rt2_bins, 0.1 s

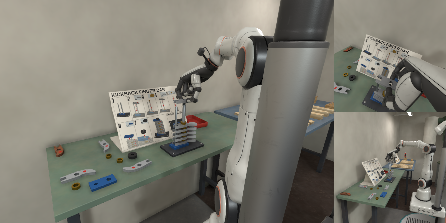R 495 -146 235, -5 32 -95, 100 2 -4, 15, tips 24 41 154, 25 91 156, 9 64 89, -14 61 80, -31 59 72. Base. Camera -156 380 451, 79 -53 -30, -55 -84 2

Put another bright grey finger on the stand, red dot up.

0 128 128 123 128 128 128 255 128 128 128 128 127 127 128 128 128 128 128 128 128 128 128 128 128 128
